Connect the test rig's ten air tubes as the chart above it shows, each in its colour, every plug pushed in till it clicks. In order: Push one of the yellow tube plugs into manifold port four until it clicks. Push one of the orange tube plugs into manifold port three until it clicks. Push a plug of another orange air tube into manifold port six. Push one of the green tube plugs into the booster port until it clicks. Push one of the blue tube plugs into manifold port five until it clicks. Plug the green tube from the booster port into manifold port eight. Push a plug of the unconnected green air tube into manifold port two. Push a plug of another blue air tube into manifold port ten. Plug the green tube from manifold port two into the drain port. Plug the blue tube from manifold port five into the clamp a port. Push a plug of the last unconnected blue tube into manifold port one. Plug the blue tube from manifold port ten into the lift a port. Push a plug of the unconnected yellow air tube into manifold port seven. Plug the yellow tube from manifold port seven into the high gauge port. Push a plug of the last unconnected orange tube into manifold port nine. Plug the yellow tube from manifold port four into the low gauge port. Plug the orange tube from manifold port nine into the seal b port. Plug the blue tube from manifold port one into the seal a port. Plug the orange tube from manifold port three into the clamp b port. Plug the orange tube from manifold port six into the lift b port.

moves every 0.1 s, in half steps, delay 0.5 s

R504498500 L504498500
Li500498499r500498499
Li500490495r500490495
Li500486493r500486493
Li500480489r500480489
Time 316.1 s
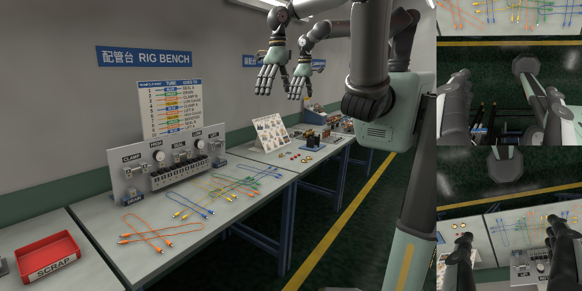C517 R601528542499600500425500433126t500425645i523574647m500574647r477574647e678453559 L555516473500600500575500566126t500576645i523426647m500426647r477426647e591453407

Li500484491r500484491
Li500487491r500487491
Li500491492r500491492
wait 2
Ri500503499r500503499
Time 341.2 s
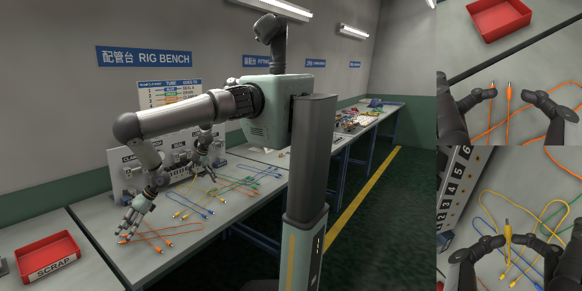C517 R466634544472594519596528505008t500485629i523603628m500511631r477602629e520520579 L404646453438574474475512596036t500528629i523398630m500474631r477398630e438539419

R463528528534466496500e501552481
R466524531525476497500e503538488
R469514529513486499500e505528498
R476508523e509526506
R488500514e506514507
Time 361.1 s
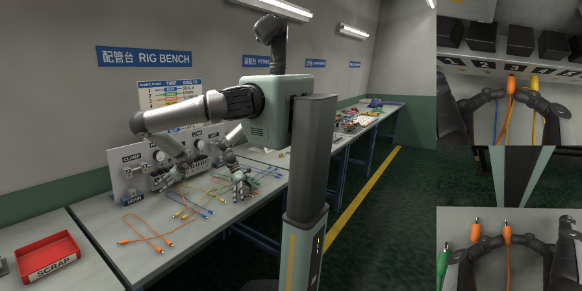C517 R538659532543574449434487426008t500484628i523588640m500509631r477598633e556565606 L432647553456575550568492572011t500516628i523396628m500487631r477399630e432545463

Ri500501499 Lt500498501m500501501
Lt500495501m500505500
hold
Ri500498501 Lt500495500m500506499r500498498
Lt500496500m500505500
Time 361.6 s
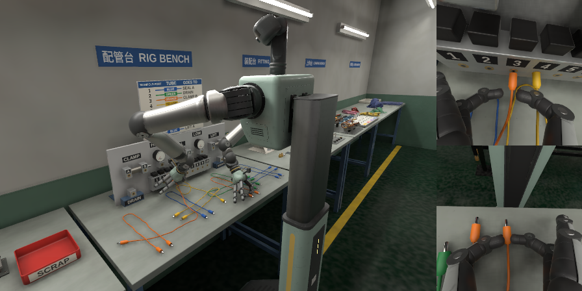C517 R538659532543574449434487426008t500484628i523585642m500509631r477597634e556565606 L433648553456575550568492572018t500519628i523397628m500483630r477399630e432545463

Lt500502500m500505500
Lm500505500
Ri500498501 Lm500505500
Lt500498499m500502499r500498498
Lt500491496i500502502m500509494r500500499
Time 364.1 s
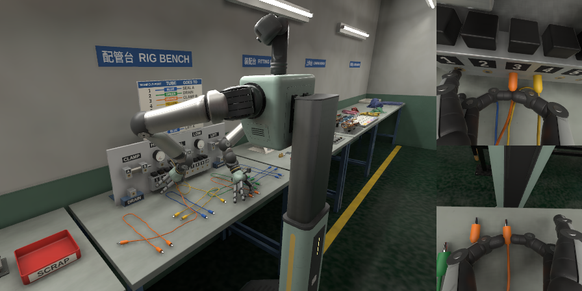C517 R538659532543574449434487426008t500484628i523582643m500509631r477598633e556565606 L431649554457575550569493572000t500511627i523414641m500498627r477415642e432546464

Rr500496504 Li500505502
hold
hold
Lr500501500
hold
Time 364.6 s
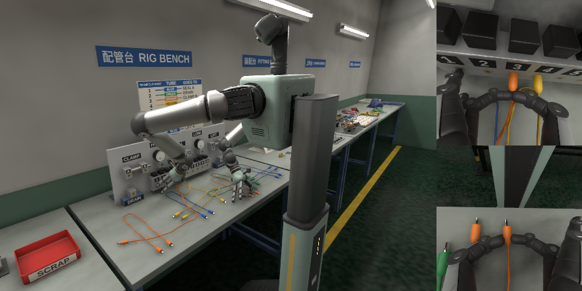C517 R538659532544574449434488426008t500484628i523602630m500509631r477606626e556565606 L431649554456575549569493572000t500511627i523417643m500498627r477420644e432546464

hold
hold
hold
R502498501 L484492513
R499478502499496504500 L491494507t500488493i500502501m500516488r500497499
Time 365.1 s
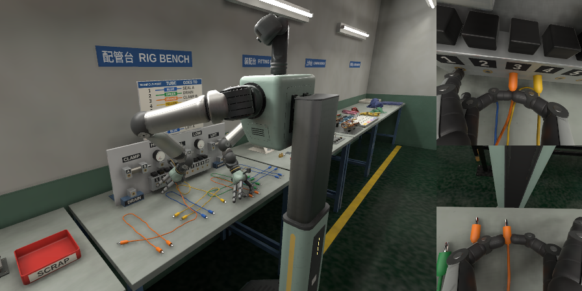C517 R538659532544574450434488425008t500484628i523604628m500509631r477603629e555565606 L431649554456575549569493572000t500511627i523418643m500498627r477422645e432546464

R494454504497488512500 L497494501t500500499i500495497m500500498r500488494
R481436510498474527500e495444524 L503494499t500512503i500488493m500481503r500479487
R471430512497460540500 L506492496t500516502i500481488m500476503
R464432516497452546500 L519474484501496496500t500518503i500484489m500474503r500487491
R458440518498448547500 L534460469499488491500t500516501i500490492m500486501r500492494
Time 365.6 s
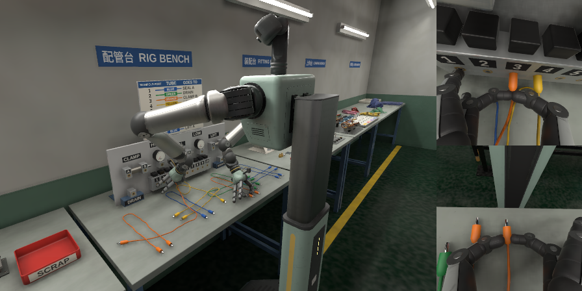C517 R539659532544574450435488425008t500484628i523604628m500509631r477603629e555565606 L431649554456575549569493572000t500511627i523418643m500498627r477423645e432546464

R455450521502446544500 L543448457500474478500t500509500m500496500r500495496e498490473
R452458522503444540500 L546446450500458468500t500501500i500496497e498492484
R448466522504442538500 L543450446498448462500t500497500i500498498e502494505
R445472523507440537500 L538456442493442463500i500496496
R445478523512440535500 L535460441492438467500i500498498
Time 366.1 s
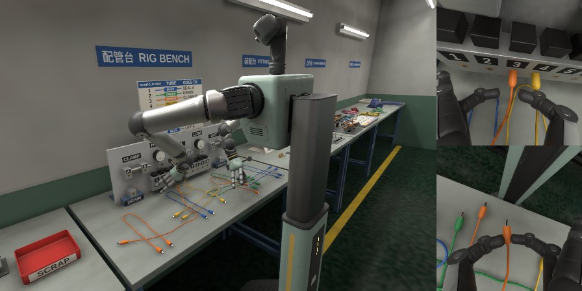C517 R530642536533586461469470410008t500484628i523604628m500509631r477603629e554551611 L434646552456576549566491574033t500526629i523400631m500475631r477401632e432545462

R445482523514440534500 L532462437491436468500e495456533
R445486523516438530500 L530466432490434472500e494430536
R443490523518436529500 L527468427488434476500e497422529
R443494524520436525500 L526472424485432479500e500424526
R445500525523436522500 L525476422484432481500e503424519
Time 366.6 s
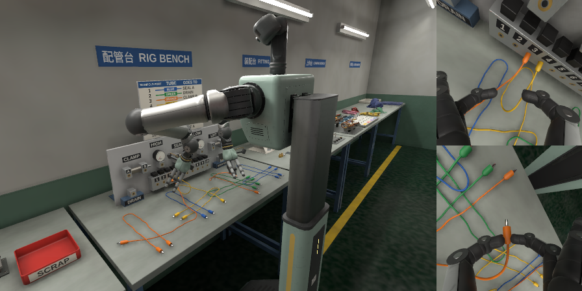C517 R516632543516596479531475408008t500484628i523604628m500509631r477603629e548536610 L445633536464588530524478594037t500528629i523398630m500474631r477398629e431542458

R443504524526436521500e466472467 L524482425484436485500e507432516
R444508527529436518500 L521490433485442490500e504458506
R444510527531436515500 L516500450488456493500e502490501
R446516528533438513500 L509512467491474496500e499506502
R446520528535440510500 L505510483494488498500e499506502
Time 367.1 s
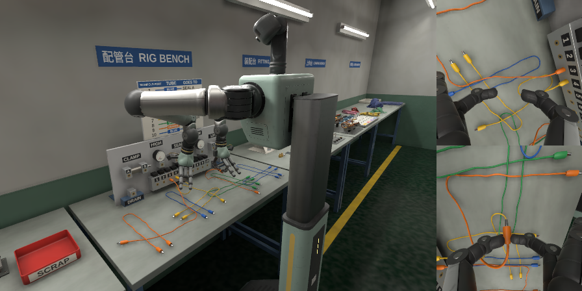C517 R499630550497600499581502441008t500484628i523604628m500509631r477603629e539526604 L452625517476597503461488591036t500528629i523397629m500474630r477398629e430526464

R445522530538440507500 Le501506503
R446526532541440506500e473518461 L504500500
R446528532542442504500e483544478
R450532534542448502500e492564488
R453534537541452499500e500570496
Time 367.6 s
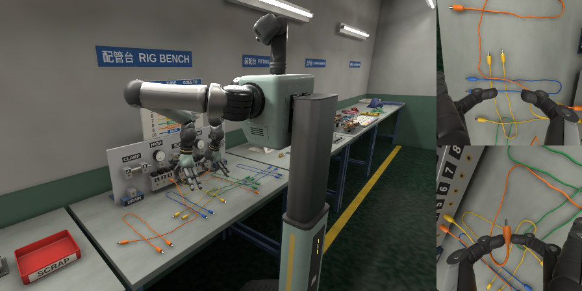C517 R483633558477595520597523501008t500484628i523604628m500509631r477603629e530520594 L456625503486598486428500570036t500528629i523397629m500474630r477398629e431518464

R458530535536462497500e506566502
R461524534527474498500e510554508
R467518530515486500500e514542514
R475508524e517532517
R489502517
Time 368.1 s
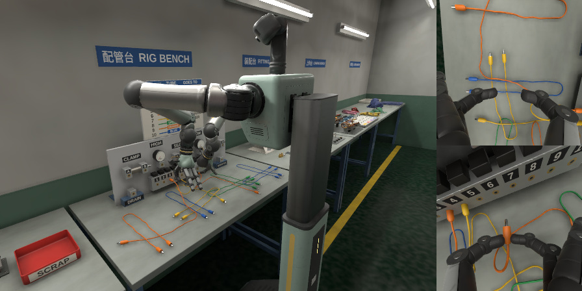C517 R467641567460583539581512558008t500484628i523604628m500509631r477603629e524528586 L456626503486598485428500569036t500528629i523397629m500474630r477398629e430518464

hold
hold
hold
hold
hold
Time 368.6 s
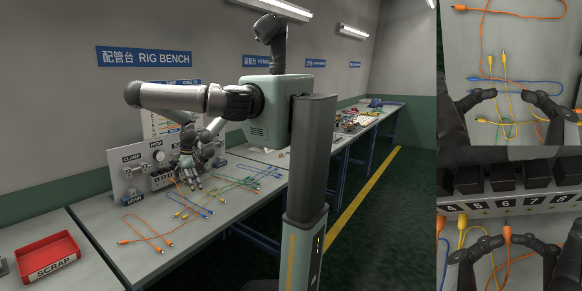C517 R457646576455577545570499571008t500484628i523604628m500509631r477603629e526541588 L456626503486598485428500569036t500528629i523397629m500474630r477398629e430518464

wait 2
R500500506501498503500
R496502511
R494500510
R495498507
R495498507
R495498507
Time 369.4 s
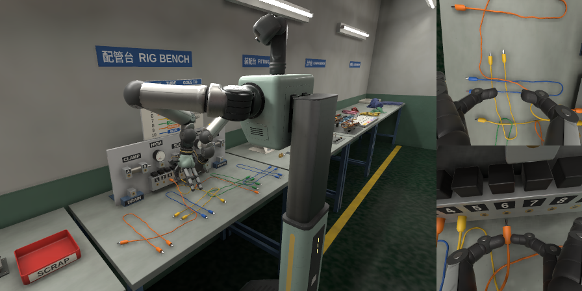C517 R457646576455577545570500571008t500484628i523604628m500509631r477603629e527541588 L456626503486598485428500569036t500528629i523397629m500474630r477398629e430518464

R494498509
R494498510
R492498510
R491496511
hold
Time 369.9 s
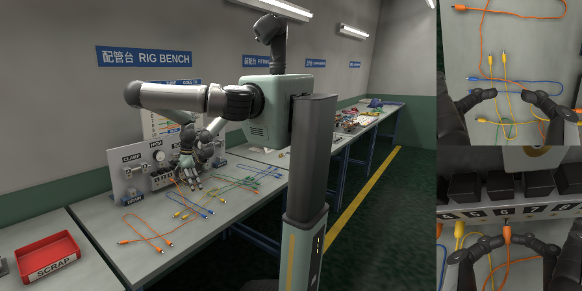C517 R455646579454576545569500572008t500484628i523604628m500509631r477603629e527541589 L456626503486598485428500569036t500528629i523397629m500474630r477398629e430518464

hold
hold
R499498504t500511494m500481488
R502496501t500503499m500495498
R504496500t500499500m500500501
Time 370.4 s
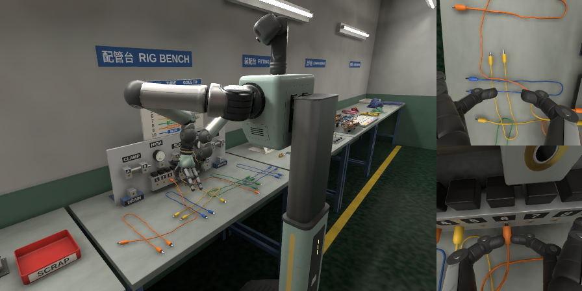C517 R454646580454576545569500572008t500484628i523604628m500509631r477603629e527541589 L456626503486598485428500569036t500528629i523397629m500474630r477398629e431518464

R508498497m500501500
R516500493t500499500
R524504488t500499499m500501499
R519504490t500496499m500504499
R510504497t500495500m500507500
Rt500497501i500499501
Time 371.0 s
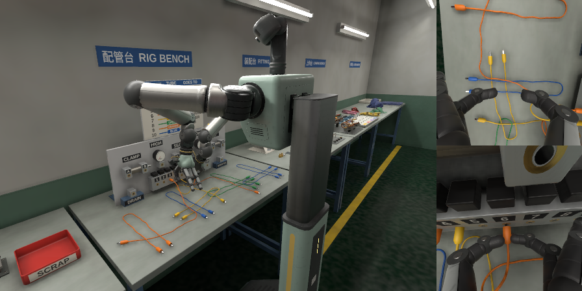C517 R454646580453576545569500572009t500483629i523604628m500510632r477603629e527541589 L456626503486598485428500569036t500528629i523397629m500474630r477398629e430518464

Rt500500501m500504500
Rt500502501
Rt500502500
hold
Rt500501500
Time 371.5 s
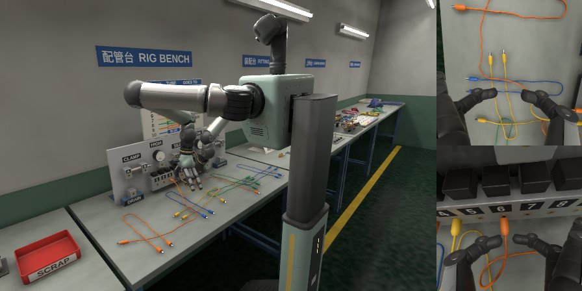C517 R457647579453576545569500572017t500480628i523604628m500514631r477603629e527542589 L456626503486598485428500569036t500528629i523397629m500474630r477398629e430518464

Rt500504500m500496500
Rt500505500m500495500
Rm500495500
Rt500499500m500495500
Rm500495500
Rm500495500
Rm500495500
Rt500502499m500497498
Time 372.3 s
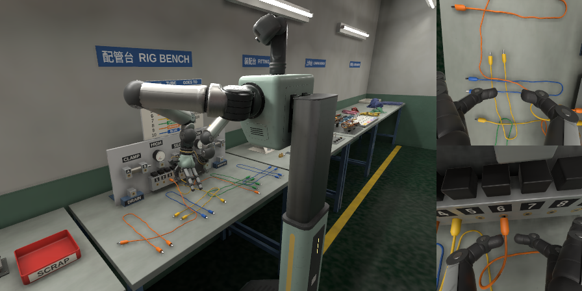C517 R457647578453576545569500572014t500483629i523603629m500514631r477603629e528542589 L456626503486598485428500569036t500528629i523397629m500474630r477398629e430518464

Rt500509496i500498502m500490493r500498502
Rt500504500i500499500m500498500r500499500
Rt500505498i500499501m500495498r500499501
Rt500510494i500498502m500486491r500497502
Rt500517489i500496503m500477482r500496504
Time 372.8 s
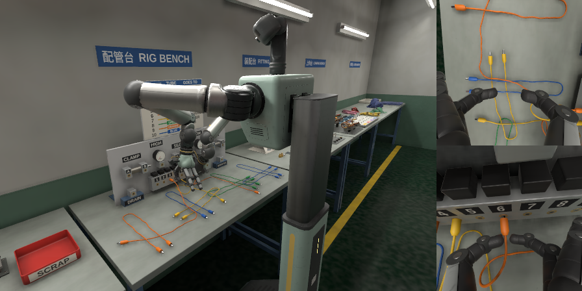C517 R457647579454576545569500572008t500482629i523603629m500508631r477603629e528542589 L456626503486598485428500569036t500528629i523397629m500474630r477398629e430518464

Rt500517489i500493505m500477482r500493506
R503498503t500517489i500493505r500494505
R500500504t500517489i500493505r500494505
R497502507t500518488i500493504m500478482r500494504
R493500512i500493504
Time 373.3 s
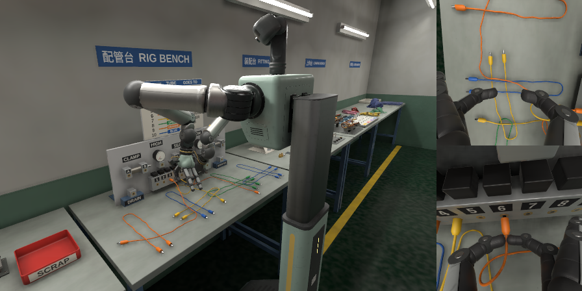C517 R457647578453576545569500572000t500485629i523600632m500503629r477600632e527542589 L456626503486598485428500569036t500528629i523397629m500474630r477398629e430518464

R491496518t500518489i500493504
R488494519i500493504m500478483r500496502
R485494522t500515491i500493504m500481487r500496502
R482494523t500513493i500496502m500484490
R485494520t500511494i500500499m500486492r500497501
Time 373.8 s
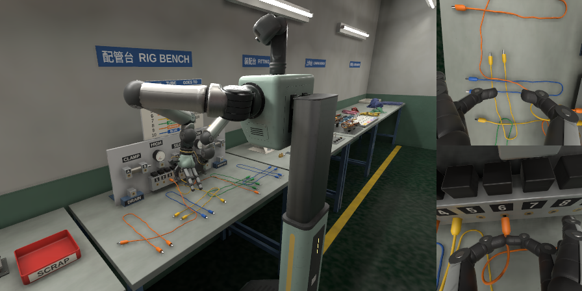C517 R456648578453576545569500572000t500487628i523590639m500501628r477592638e527542589 L456626503486598485428500569036t500528629i523397629m500474630r477398629e430518464

Ri500503498m500486491
Rt500512493m500485490r500499500
Ri500503499m500484490r500501500
Rt500513493
Rt500513492m500483489
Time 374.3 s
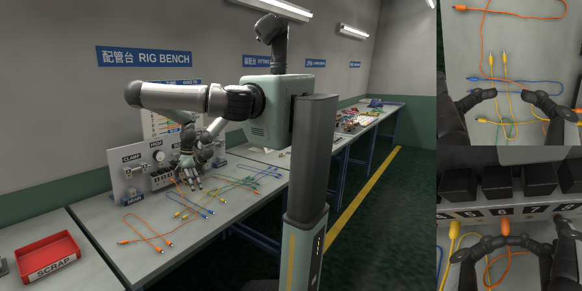C517 R455648579454577544569500573000t500487628i523581644m500501628r477585642e527542589 L456625503486598485428500569036t500528629i523397629m500474630r477398629e431518464

hold
Rt500514492i500498501m500482488r500499500
hold
Rt500515491i500497501m500481487r500498501
R491494518t500513492i500499500m500483489r500501500 L504500501498494499500
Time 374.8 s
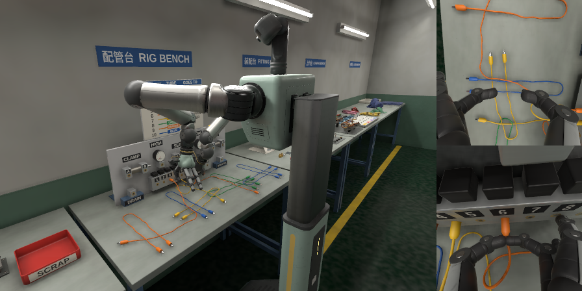C517 R455648579454577544569500573000t500487628i523584642m500501628r477585642e527542589 L456626503486598485428500569036t500528629i523397629m500474630r477398629e431518464

R496494509t500504497i500508495m500498497r500508496 L508504497498486495500
R500494504t500491500i500514492m500517502r500513491 L514510493497474492500
R504494500t500485501i500518488m500524503r500516488 L522514487494458489500
R512484492500504500500t500484501i500514490m500526503r500512490 L533516481491444485500
R526470478498506499500t500488501m500516502r500509493 L537516478486438486500
